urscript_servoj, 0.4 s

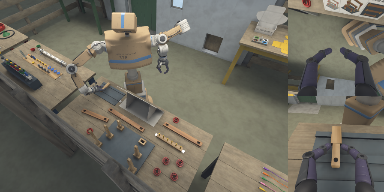R joints 67 60 -123 89 -58 41 64, 108 -334 889, -60 56 -57, 68 73 0, 27, tips 0 -22 146, 0 21 146. L joints 145 35 -117 125 -73 37 -127, 308 260 1203, 2 4 -100, -53 -85 -5, 20, tips 0 19 146, 0 -18 147. Torso joints 618. Base. Camera 1316 -15 2200, -61 6 -79, 15 99 -4
servoj([1.1697, 1.0413, -2.1438, 1.5470, -1.0075, 0.7175, 1.1235]) # right
rq_move(201) # right
set_thumb([0.000, -0.022, 0.146]) # right
set_index([0.000, 0.021, 0.146]) # right
servoj([2.5227, 0.6150, -2.0473, 2.1879, -1.2756, 0.6492, -2.2205]) # left
rq_move(214) # left
set_thumb([0.000, 0.019, 0.146]) # left
set_index([0.000, -0.018, 0.147]) # left
set_torso([0.618])
set_base([0.000, 0.000, 0.0000])

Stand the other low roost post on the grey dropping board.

servoj([1.1391, 1.0136, -2.1456, 1.5022, -0.9855, 0.7258, 1.1131]) # right
set_index([0.000, 0.021, 0.147]) # right
rq_move(213) # left
set_index([0.000, -0.019, 0.147]) # left
set_base([0.000, 0.000, -0.0003])
